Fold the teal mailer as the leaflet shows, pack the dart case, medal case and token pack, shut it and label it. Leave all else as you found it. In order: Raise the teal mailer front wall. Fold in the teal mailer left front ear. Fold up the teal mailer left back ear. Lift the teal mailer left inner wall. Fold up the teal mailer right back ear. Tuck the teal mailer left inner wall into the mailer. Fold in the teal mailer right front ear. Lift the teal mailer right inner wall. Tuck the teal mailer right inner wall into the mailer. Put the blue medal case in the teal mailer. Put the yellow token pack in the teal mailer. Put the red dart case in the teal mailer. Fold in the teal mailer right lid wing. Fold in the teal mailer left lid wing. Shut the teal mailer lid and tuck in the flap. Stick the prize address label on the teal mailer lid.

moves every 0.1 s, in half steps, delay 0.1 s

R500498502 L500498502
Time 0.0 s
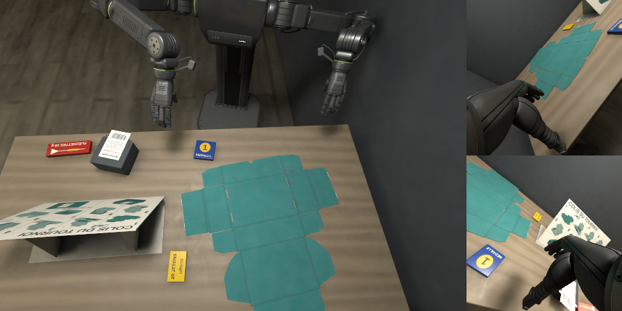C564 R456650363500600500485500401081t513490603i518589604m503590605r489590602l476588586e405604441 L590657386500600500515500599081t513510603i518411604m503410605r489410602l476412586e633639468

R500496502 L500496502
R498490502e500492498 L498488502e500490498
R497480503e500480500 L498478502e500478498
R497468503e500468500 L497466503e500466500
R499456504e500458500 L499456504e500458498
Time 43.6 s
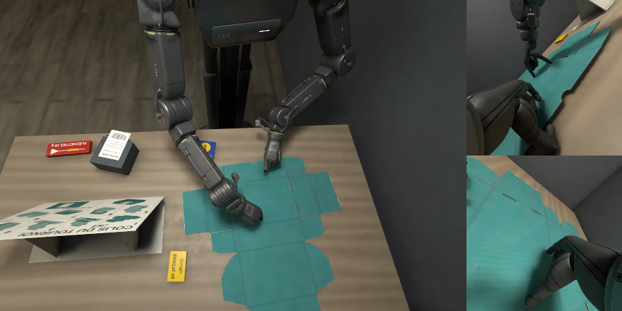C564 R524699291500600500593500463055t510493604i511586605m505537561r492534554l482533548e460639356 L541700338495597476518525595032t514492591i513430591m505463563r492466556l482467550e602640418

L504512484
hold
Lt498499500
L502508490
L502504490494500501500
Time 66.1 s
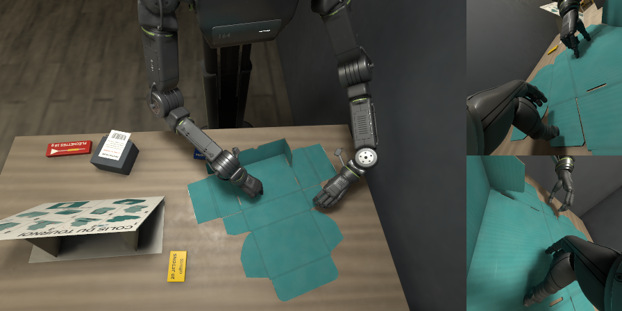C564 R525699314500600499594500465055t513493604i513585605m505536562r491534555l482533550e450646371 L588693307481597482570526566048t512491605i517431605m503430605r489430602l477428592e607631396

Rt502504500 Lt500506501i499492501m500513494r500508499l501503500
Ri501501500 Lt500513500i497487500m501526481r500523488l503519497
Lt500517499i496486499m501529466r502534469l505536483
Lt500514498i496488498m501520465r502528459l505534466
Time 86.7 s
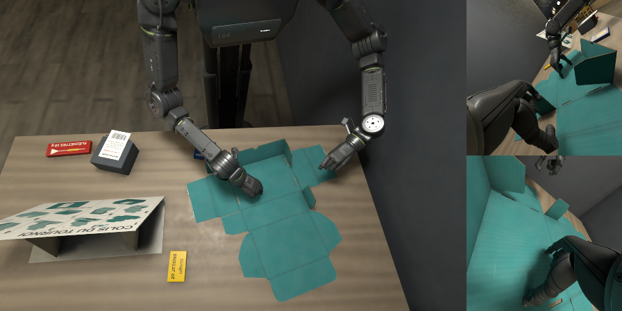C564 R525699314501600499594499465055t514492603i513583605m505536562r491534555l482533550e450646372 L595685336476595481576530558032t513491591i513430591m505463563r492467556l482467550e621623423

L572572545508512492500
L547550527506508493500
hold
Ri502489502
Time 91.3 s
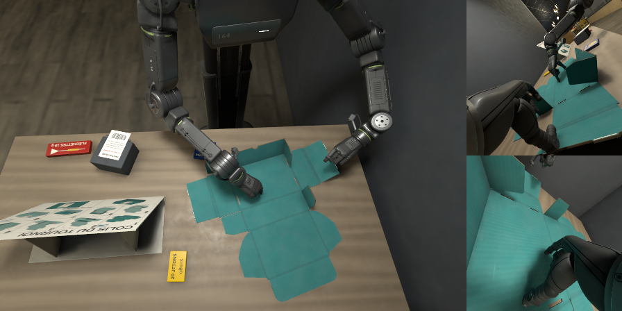C564 R525699314501600499594498465055t514492603i513583606m505536562r491534555l482533550e450646372 L596678339466591476574542552033t514492591i513430591m505463563r492467556l482467550e622622427

L496434516494498509500
L496456509494498507500
hold
L498496500500500502500
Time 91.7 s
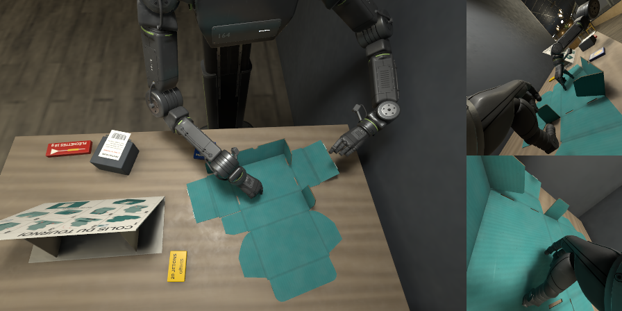C564 R525699314501600499594498465055t514492603i513583606m505536562r491534555l482533550e450646372 L596669341463589473572546552032t513491591i513430591m505463563r492467556l482467550e625617432

Ri502489502
hold
Li500500501
Lt501502504i500497506m500500506r500500501
Lt501508510i501490512m499493523r499500515l501503506
Lt500514512i502482511m498471539r498488536l500497526
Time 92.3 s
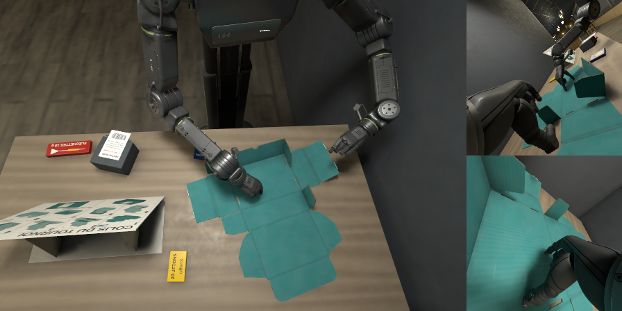C564 R525699314501600499594498465055t514492603i513583606m505536562r491534555l482533550e450646372 L596669341462589473572546552034t513492593i513428595m505464566r492467557l482467550e625617431

Lt499516508i504488507m498451535r496459544l497474540
Lt500511503i504493501m499454519r499448531l494450531
Lt500505500i503498500m500475505l493449511
Lt500503500m500489500r501480500l497469496
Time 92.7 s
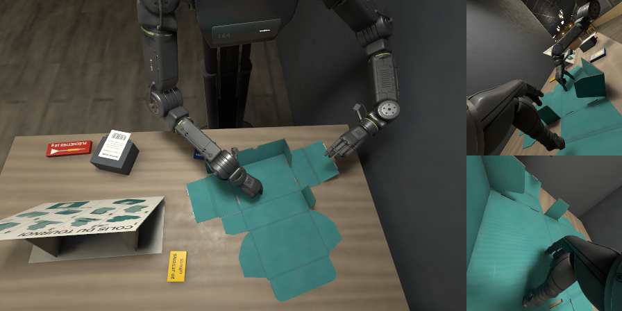C564 R525699314501600499594498465055t514492603i513583606m505536562r491534555l482533550e450646372 L596669341462589473572546552081t513508604i517412604m503417606r489426604l478434593e625617431

Lt499502500r500490498l499487495
Lm500497499l500495497
L502504498t500498501i500503501m500502499r500498499l500499499
L506510501500500502500r500501500
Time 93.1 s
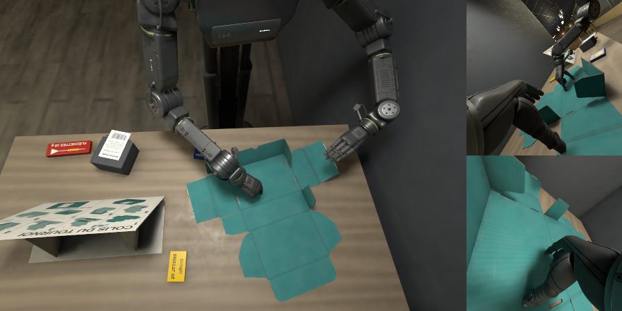C564 R525699314501600499594498465055t514492603i513583606m505536562r491534555l482533550e450646372 L596669341462589473572546552081t513510603i518411604m503411605r490411602l477415587e625617431

L511518505497502503500t500496501i500503501m500503500r500504500l500501501
L515522507i500503501
L516524510497504503500t500490502i500507501m500504500r500505500l500502501
L518524510t500496500i500503500l500502501
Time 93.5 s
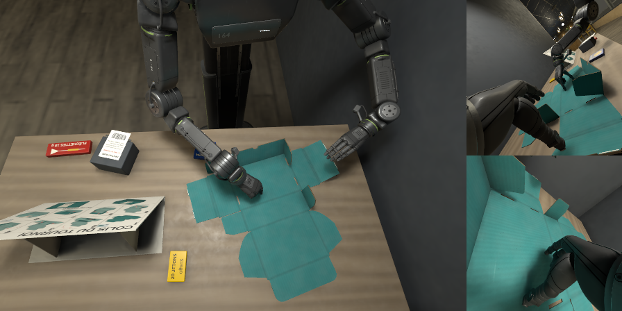C564 R525699314501600499594498465055t514492603i513583606m505536562r491534555l482533550e450646372 L598672342461588472571548551080t513506604i517415605m503414605r490415602l477416588e623619431

L518524510499502504500t500496500i500503500m500505500r500506500l500503501
Ri501489502 L516524510499502504500t500499499i500502499m500505500l500503501
L517524508499502504500t500497499i500504499m500505500r500506500l500502501
L517524508497504503500t500496500i500504500m500505500l500503501
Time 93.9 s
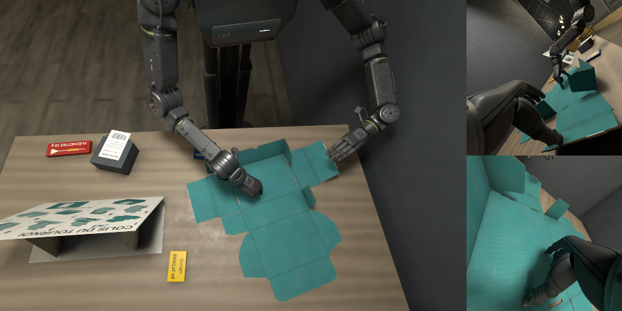C564 R525699314501600499594498465055t513492603i513583606m505536562r491534555l482533550e450646372 L601677345458586471571551549067t513500604i517421605m503421605r490422602l477420590e621622431

Ri502489502 L517524508t499495500i500505500m500505500r500505500l500505502
L517524508498502502500t499497500i500502500m500502500
L517524508500502502500t500491500i500505500m500501500r500504500l500505501
L517524508499502504500t500497500i500503500m500503500r500503500
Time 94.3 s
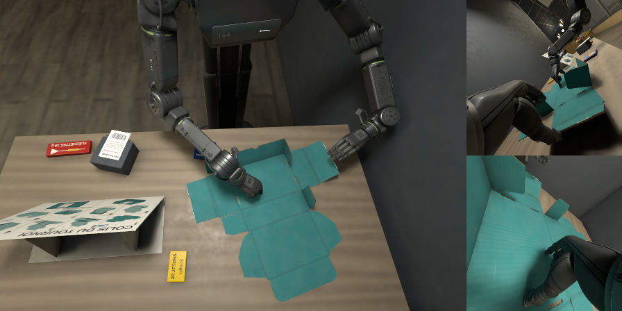C564 R525699314501600499594498465055t513492603i512582606m505536562r491534555l482533550e450646372 L604680346456585471571553547059t512496604i517425605m503425605r490426602l477425591e620624429

L516524510499504504500t500495500i500505500m500505500r500505500l500505500
L513524507497504503500t500497500i500505500m500505500r500505500
L507524506t500496500i500505500m500505500r500505500l500505500
L498526502t500496500i500505500m500505500r500504500
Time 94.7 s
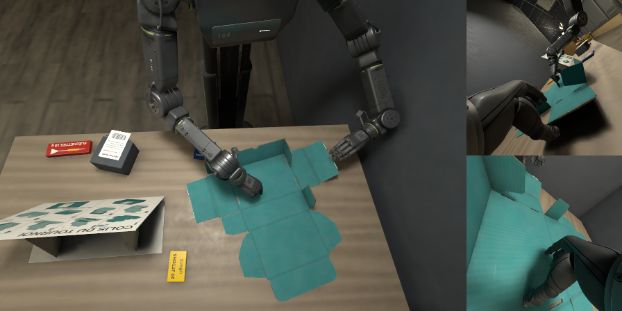C564 R525699314501600499594498465055t513492603i512582606m505536562r491534555l482533550e450646372 L606684348453583471571555545048t513490604i517431605m503429605r490432602l477430592e618626427

L486526497t500496500i500505500m500505500r500505500l500505500
L477526491500500500500t500496500i500505500m500505500r500505500l500504500
L468526487t500496500i500505500m500505500r500505500l500505500
L464526486t500496500i500505500m500505500r500504500l500504500
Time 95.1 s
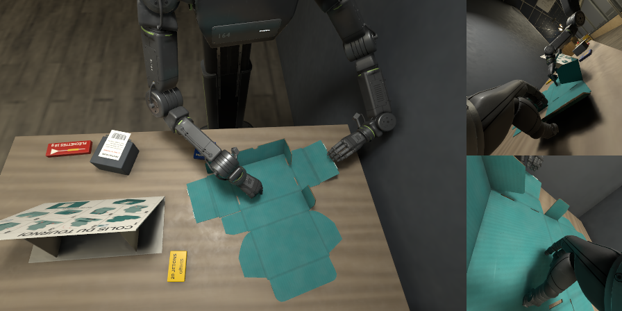C564 R525699314501600499594498465055t513492603i512582606m505536562r491534555l482533550e450646372 L603689347453583470570556544036t513485604i517437605m503436605r490438602l477436592e615629425

L468524487t500496500m500505500
L477516491t500499500i500501500m500501500
Lt501490498i500505499m500502499
Lt500498500i500501500m500501500
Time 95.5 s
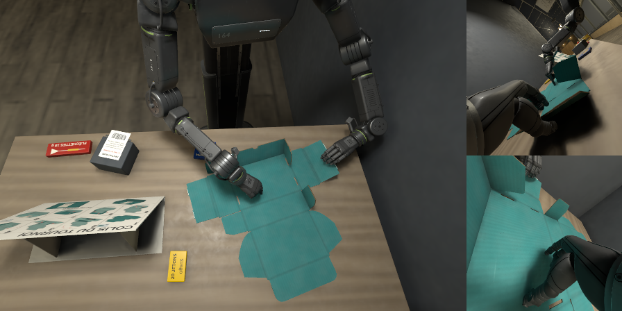C564 R525699314501600499594498465055t513492603i513582606m505536562r491534555l482533550e450646372 L599692346453583470571555544028t513481604i517441605m503440605r490441602l477439592e613631424

Lt500493499i500504500m500502500r500505500l500505500
Lt499503501i500499501m500499501r500503500l500503500
Lt500497500i500504500m500504500r500504500l500505500
Li500505500m500505500r500504500l500505500
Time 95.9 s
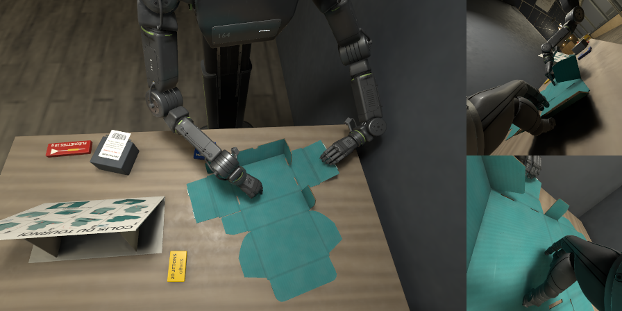C564 R525699314501600499594498465055t513492603i513582606m505536562r491534555l482533550e450646372 L599692346453583470571555544023t513478604i517443605m503441605r490444602l477442592e613631424

Ri503489502 Lt500496500i500506500r500504500l500505500
Lt500497500i500505500m500505500r500504500l500505500
Lt500497500i500505500m500505500r500504500l501505500
Lt500497500i500506500m500505500r500504500l501505500
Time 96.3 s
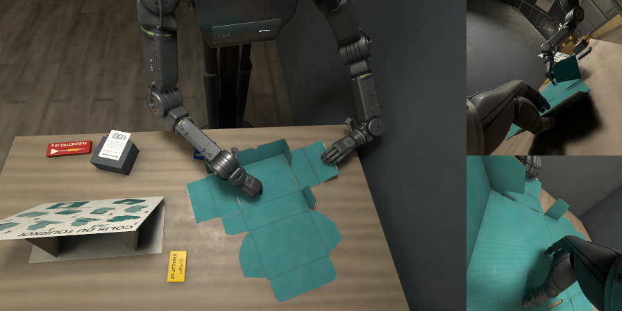C564 R525699314501600499594498465055t514492603i513582606m505536562r491534555l482533550e450646372 L599692346453583470571555544012t513474604i517450606m503448605r490449602l476449592e613631424

Lt500496500i500506500m500505500r500504500l500505500
Ri502489502 Li500506500m500505500r500505500l500505500
Lt500496500m500505500r500505500l500504500
Lt500501500m500505500r500505500
